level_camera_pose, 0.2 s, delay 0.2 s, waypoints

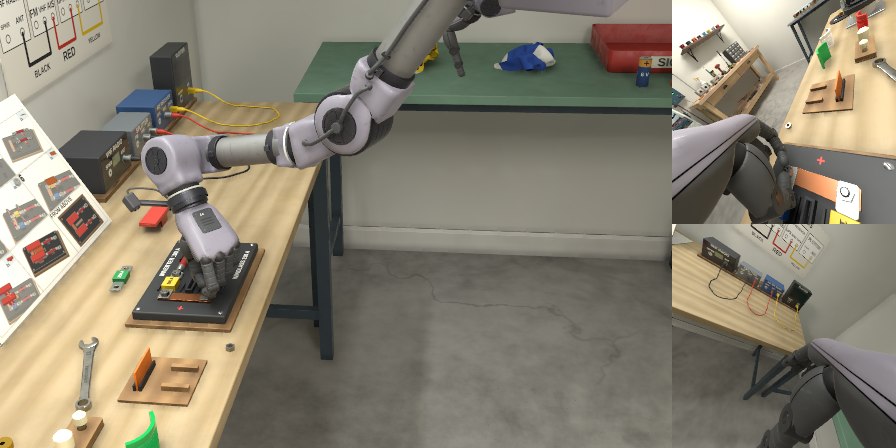R 223 521 1795, 0 100 0, -86 0 50, 96, tips 15 -12 123, 26 105 124, 5 106 125, -16 106 122, -40 102 103. L -224 666 1068, 0 100 0, -61 0 79, 1, tips 15 -34 108, 22 -56 110, 5 -45 63, -12 -43 56, -28 -41 51. Base. Camera 704, -1 46 89, 100 3 0
R556630699500600500414500550096t500500500i500500500m500500500r500500500l500500500 L444667517500600500439500579001t500500500i500500500m500500500r500500500l500500500 B500500500

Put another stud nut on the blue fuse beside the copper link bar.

L444667517500600500459500591000t501492496i499507496
